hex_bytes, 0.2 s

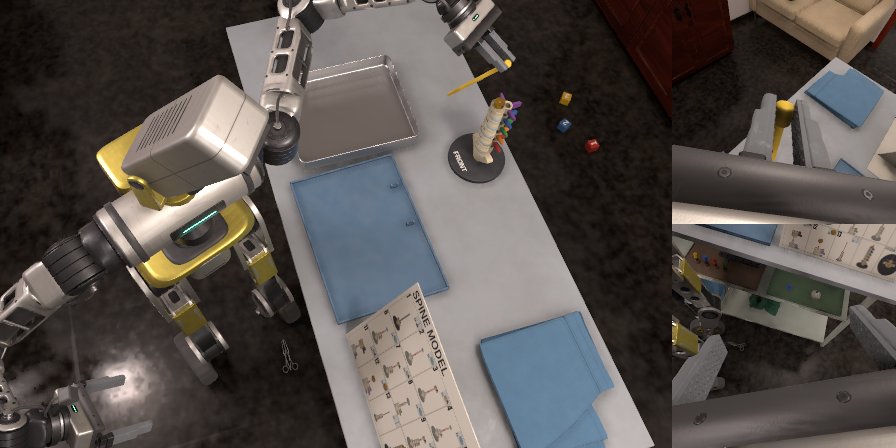R -365 1160 175, 72 60 34, 60 -32 -73, 110. L 348 963 811, 72 46 -53, -62 8 -78, 15. Base. Camera 1477, 1 91 42, 100 -1 0

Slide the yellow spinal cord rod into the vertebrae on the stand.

8008008008008008000008BC63D7B68979B2774FF0800800800
